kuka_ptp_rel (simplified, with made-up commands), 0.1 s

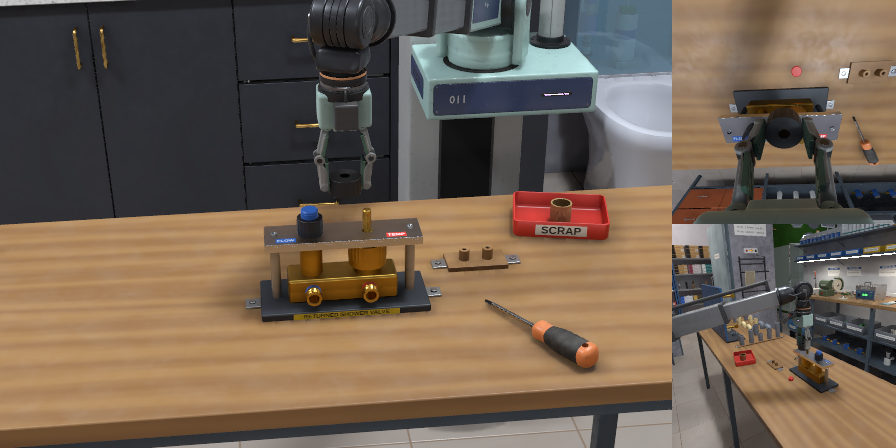R joints 25 103 190 190 0 -103 -26, 790 -353 174, 0 0 -100, 0 100 0, 45. Torso joints 503. Base. Camera 2130 -461 798, -89 6 -46, 8 100 -2

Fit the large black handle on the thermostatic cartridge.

PTP_REL {A1 -0.69, A2 -0.12, A3 3.4, A4 3.4, A5 0.00, A6 0.12, A7 0.69}
GRIP(40.3)
